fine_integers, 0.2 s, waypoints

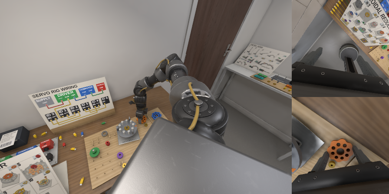R 400 -539 33, 0 0 -100, 26 -97 0, 75. L 522 359 445, 0 0 -100, 0 -100 0, 110. Base. Head -60 42. Camera 92 -73 754, 37 -64 -67, -87 -50 0
39974,-53862,3271,-31138,-4091,28,7471,52167,35914,44467,31414,4,-15,11000,0,0,0,-10467,7319

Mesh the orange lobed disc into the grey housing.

40062,-53598,5952,-31154,-3955,31,6685,52139,35948,44486,31409,7,-6,11000,-4,0,-2,-10462,7319
